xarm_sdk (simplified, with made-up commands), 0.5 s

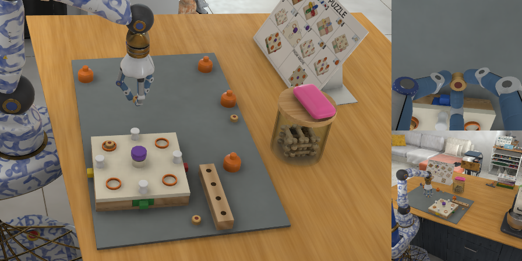R 383 -70 104, 0 2 -100, 86 -51 -1, 19, tips 0 -16 147, 16 9 147, -16 9 146. Base. Camera 13 -1401 1152, 30 71 -64, 94 -32 9
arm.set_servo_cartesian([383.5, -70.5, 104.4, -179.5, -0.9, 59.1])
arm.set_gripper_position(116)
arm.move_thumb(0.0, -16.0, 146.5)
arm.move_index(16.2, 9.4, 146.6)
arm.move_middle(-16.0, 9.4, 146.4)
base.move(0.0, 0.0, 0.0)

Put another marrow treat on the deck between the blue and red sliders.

arm.set_servo_cartesian([409.6, -195.9, 102.2, -179.9, -0.4, 59.1])
arm.set_gripper_position(25)
arm.move_thumb(0.0, -13.7, 145.5)
arm.move_index(12.7, 7.3, 145.2)
arm.move_middle(-12.8, 8.1, 145.3)
